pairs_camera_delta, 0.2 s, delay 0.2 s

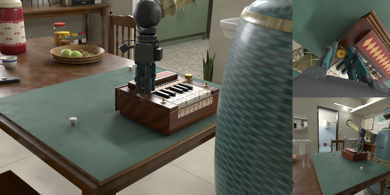R -3 -35 1091, -3 93 37, 30 -34 89, 31. Base. Camera 508, 3 -93 -36

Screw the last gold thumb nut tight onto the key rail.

position x=+0 y=+1 z=+0 rotation rx=+1.4 ry=-46.0 rz=-18.0 | base forward=+0 left=+0 turn_left=+0.0
